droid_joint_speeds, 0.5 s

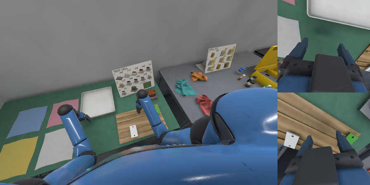R joints -11 3 110 0 -113 -27, 435 -150 910, 0 0 -100, 61 -79 0, 74. L joints 17 9 102 0 -111 -18, 464 336 907, 0 0 -100, -1 -100 0, 94. Torso joints 741. Base. Head -17 54. Camera 100 -22 1657, 55 -17 -81, -30 -95 0

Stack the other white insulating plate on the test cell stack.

[-0.40, -0.27, 0.19, 0.01, 0.08, 1.06, 0.21, 0.00, 0.00, 0.00, 0.00, 0.00, 0.00, 0.00, 0.000, 0.000, 0.000, 0.000, 0.00, 0.00]
